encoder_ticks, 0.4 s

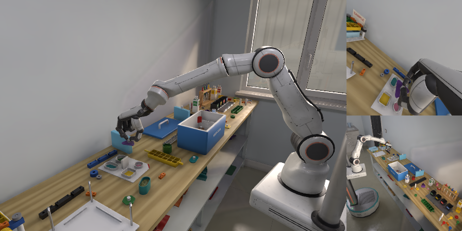R joints -31 29 87 -28 29 21, 708 375 200, 8 2 -100, 95 31 8, 0, tips 25 52 154, 26 80 157, 9 64 90, -14 61 80, -31 59 73. Torso joints 568. Base. Camera -71 879 666, 66 -67 -35, -71 -70 2
1695,2374,3035,1730,2376,2287,0,25,52,154,26,80,157,9,64,90,-14,61,80,-31,59,73,568,0,0,2048

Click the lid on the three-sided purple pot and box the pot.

1829,2315,3117,1956,2325,2012,0,26,58,151,27,75,155,9,64,90,-14,61,80,-31,59,73,568,0,0,2048
